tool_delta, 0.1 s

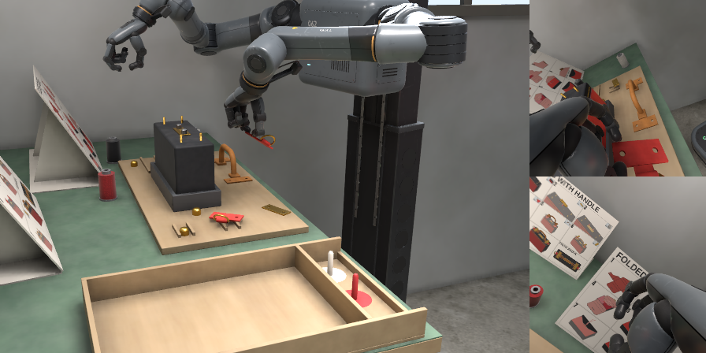R -365 232 1543, 0 100 0, -93 0 -37, 9, tips 17 29 107, 25 64 109, 6 44 75, -13 40 67. L -32 347 1326, 10 99 3, 62 -4 -79, 14, tips 17 -24 108, 26 -66 110, 6 -44 68, -13 -41 60. Base. Camera 519, 0 32 95, 100 -1 0

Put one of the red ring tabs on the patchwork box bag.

R500500501500500500501t500500501i500500500m500500500r500500500 L473485464500501506486t501491496i499511494m500499498r500500499 B500500500
